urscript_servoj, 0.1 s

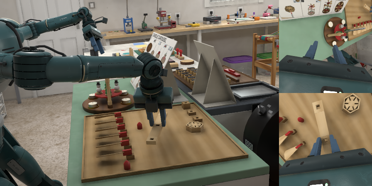R joints 88 46 -97 69 -73 68 -49, 587 -275 72, 13 32 -94, 93 -37 1, 27. L joints 94 86 -82 99 -61 79 -9, 434 381 213, 25 -51 -83, -44 -82 37, 48. Torso joints 403. Base. Camera 429 -1167 450, 12 95 -29, 99 -14 -8
servoj([1.5430, 0.8070, -1.6954, 1.2125, -1.2786, 1.1851, -0.8532]) # right
rq_move(193) # right
servoj([1.6413, 1.4972, -1.4381, 1.7297, -1.0717, 1.3822, -0.1633]) # left
rq_move(143) # left
set_torso([0.403])
set_base([0.000, 0.000, 0.0000])

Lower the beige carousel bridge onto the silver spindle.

servoj([1.5871, 0.7400, -1.6863, 1.2655, -1.2939, 1.2179, -0.7529]) # right
rq_move(219) # right
set_base([0.000, 0.000, 0.0001])
